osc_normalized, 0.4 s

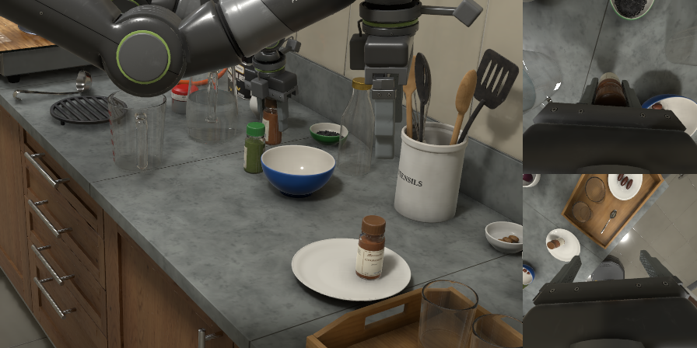R 685 -100 384, 10 0 -99, 0 -100 0, 110. L 406 638 83, 9 16 -98, 87 -50 0, 42. Camera 728 -1079 764, -18 89 -42, 98 22 5

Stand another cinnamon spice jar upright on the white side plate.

[-0.004, -0.001, 0.002, 0.000, 0.000, 0.000, -1.00, 0.051, -0.121, 0.526, -0.006, 0.004, -0.138, 0.42]
